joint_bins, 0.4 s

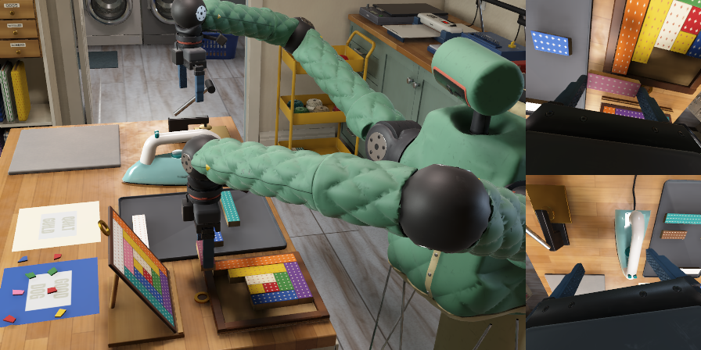R joints 8 107 17 113 -64 105 -152, 528 -568 1135, 0 0 -100, 0 100 0, 110. L joints 120 19 -109 103 116 -76 62, 685 -94 967, 1 -1 -100, 26 97 -1, 88. Torso joints 477. Camera 1068 863 1669, -42 -78 -46, -89 46 3

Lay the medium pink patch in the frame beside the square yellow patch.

128 128 128 128 128 128 128 255 134 157 122 154 123 128 126 185 127
